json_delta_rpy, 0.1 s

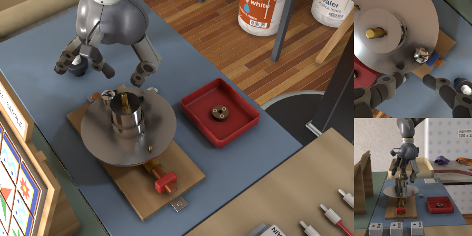R 663 -174 960, 0 0 -100, 55 -84 0, 33, tips 0 -29 176, 30 111 168, 0 27 178, -30 111 168. Camera 890 298 1515, -36 -47 -80, -80 60 0

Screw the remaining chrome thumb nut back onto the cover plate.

{"arm": {"position": {"x": -15.8, "y": -2.8, "z": -7.8}, "rotation": {"roll": 0.0, "pitch": -0.1, "yaw": -4.6}, "grip": 0.23, "index": {"index_x": 0.0, "index_y": 3.7, "index_z": -2.9}, "ring": {"ring_x": 0.0, "ring_y": 1.4, "ring_z": -1.6}}}
